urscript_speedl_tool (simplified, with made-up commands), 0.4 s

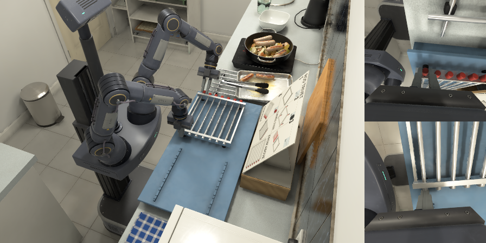R -53 1066 927, 0 100 0, 93 0 -37, 0. L 73 1066 1231, -25 76 -61, 93 0 -37, 15. Base. Camera 1164, -3 73 69, 100 5 0

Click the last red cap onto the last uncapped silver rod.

right: speedl(in_tool([0.000, 0.000, 0.000, 0.00, 0.00, 0.00]), a=5)
right: rq_move(255)
left: speedl(in_tool([-0.018, -0.001, 0.015, 0.00, 0.00, 0.00]), a=5)
left: rq_move(255)
set_base([0.000, 0.000, 0.000])
